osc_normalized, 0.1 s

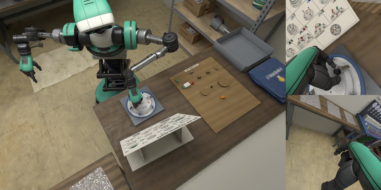R 398 -382 1013, 0 0 -100, 100 1 0, 55, tips 15 -1 125, 15 94 125, 6 43 74, -10 40 66, -22 39 60. L 546 218 866, 1 -2 -100, -92 -38 0, 12, tips 15 -28 125, 15 -66 126, 6 -44 69, -10 -42 61, -22 -40 55. Base. Camera 1056 301 1870, -50 -2 -87, 1 100 -3

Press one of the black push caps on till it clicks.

[0.000, 0.000, 0.000, 0.000, 0.000, 0.000, -0.13, 0.000, 0.000, 0.000, 0.000, 0.000, 0.000, 0.000, 0.000, 0.000, 0.000, 0.000, 0.000, 0.000, 0.000, 0.000, 0.001, 0.000, 0.011, 0.000, 0.000, 0.000, 0.75, 0.000, 0.000, 0.000, 0.000, 0.000, 0.000, 0.000, 0.000, 0.000, 0.000, 0.000, 0.000, 0.000, 0.000, 0.000, 0.000, 0.000, 0.000]
